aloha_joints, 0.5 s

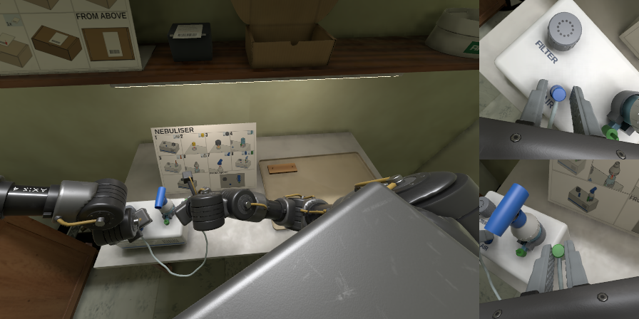R joints 21 13 -52 128 -20 -99 63, 446 -40 198, 65 15 -74, 22 -98 0, 15. L joints 92 8 -130 113 -62 -37 -158, 490 137 130, 43 6 -90, 13 -99 0, 30. Torso joints 860. Base. Head -31 50. Camera 116 -39 751, 55 -33 -77, -51 -86 0
[1.603, 0.142, -2.263, 1.975, -1.082, -0.643, -2.764, 0.27, 0.364, 0.235, -0.914, 2.240, -0.349, -1.729, 1.097, 0.13, 0.860, 0.000, 0.000, 0.000, -0.540, 0.874]

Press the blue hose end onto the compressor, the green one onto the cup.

[1.707, 0.266, -2.251, 2.085, -1.111, -0.609, -2.748, 0.27, 0.436, 0.209, -1.015, 2.148, -0.412, -1.701, 1.249, 0.08, 0.860, 0.000, 0.000, 0.000, -0.539, 0.874]
